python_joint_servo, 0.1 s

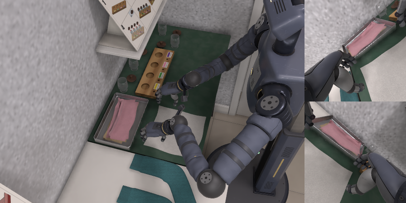R joints 25 13 -51 112 -6 -94 55, 490 -31 83, 8 -1 -100, 99 -7 8, 64, tips 15 7 125, 21 86 125, 4 86 126, -12 86 121, -27 88 109. L joints 62 53 -88 116 26 -58 69, 516 174 81, 8 -1 -100, -98 19 -8, 64, tips 15 -7 124, 21 -86 125, 4 -86 125, -13 -86 122, -26 -84 111. Torso joints 757. Base. Camera 320 950 1372, 15 -60 -79, -98 -18 -5
right.servo_j([0.444, 0.225, -0.893, 1.956, -0.111, -1.643, 0.958])
right.gripper.move(0.064)
right.move_thumb(0.015, 0.007, 0.125)
right.move_index(0.021, 0.086, 0.125)
right.move_middle(0.004, 0.086, 0.126)
right.move_ring(-0.012, 0.086, 0.121)
right.move_little(-0.027, 0.088, 0.109)
left.servo_j([1.074, 0.930, -1.543, 2.029, 0.447, -1.018, 1.211])
left.gripper.move(0.064)
left.move_thumb(0.015, -0.007, 0.124)
left.move_index(0.021, -0.086, 0.125)
left.move_middle(0.004, -0.086, 0.125)
left.move_ring(-0.013, -0.086, 0.122)
left.move_little(-0.026, -0.084, 0.111)
torso.move(0.757)
base.move(0.000, 0.000, 0.000)

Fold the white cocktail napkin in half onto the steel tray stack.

right.servo_j([0.383, 0.229, -0.920, 2.011, -0.131, -1.692, 0.987])
right.gripper.move(0.063)
right.move_little(-0.027, 0.089, 0.109)
left.servo_j([1.041, 0.971, -1.572, 2.098, 0.424, -1.028, 1.230])
left.gripper.move(0.063)
left.move_thumb(0.015, -0.008, 0.124)
left.move_ring(-0.013, -0.087, 0.122)
left.move_little(-0.027, -0.086, 0.110)
